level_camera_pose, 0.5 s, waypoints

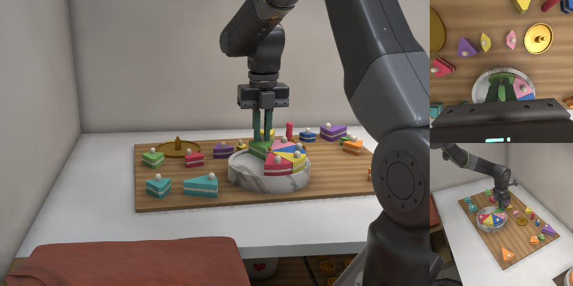R 109 377 1090, 0 100 0, 99 0 16, 13. Base. Camera 462, 0 34 94, 100 0 0
R527594523500600500599500516013 B500500500

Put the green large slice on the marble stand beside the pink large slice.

R527594522500600500599500516030
